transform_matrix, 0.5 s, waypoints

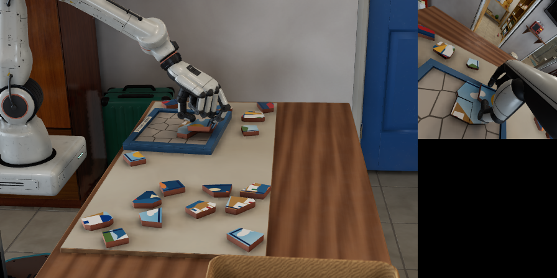R 596 66 65, 0 1 -100, 97 -22 0, 27, tips 23 33 157, 24 100 157, 9 64 89, -14 60 80, -31 60 72. Base. Camera 846 -1635 697, -13 92 -37, 99 12 -3
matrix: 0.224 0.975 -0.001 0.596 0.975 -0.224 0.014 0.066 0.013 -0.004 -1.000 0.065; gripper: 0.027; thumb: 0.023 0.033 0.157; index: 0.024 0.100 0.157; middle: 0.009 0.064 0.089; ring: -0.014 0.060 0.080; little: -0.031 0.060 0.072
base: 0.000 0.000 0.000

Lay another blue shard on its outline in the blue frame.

matrix: 0.247 0.969 0.002 0.598 0.969 -0.247 -0.003 0.056 -0.003 0.003 -1.000 0.062; gripper: 0.012; thumb: 0.024 0.046 0.153; index: 0.025 0.088 0.153; middle: 0.009 0.063 0.089; little: -0.030 0.058 0.073
